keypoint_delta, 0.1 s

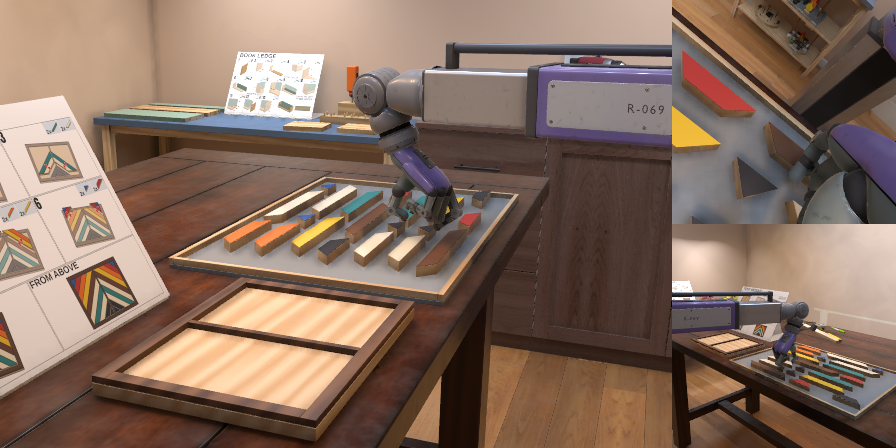R 138 359 1283, -19 98 8, 91 21 -36, 22, tips 16 19 106, 16 77 105, 6 36 87, -9 31 78, -18 32 70. Base. Camera 392, 0 27 96, 100 -1 0

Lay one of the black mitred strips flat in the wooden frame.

R502501504504502498495500502t500501499i500498500m499501500r500500499l501500500 B500500500
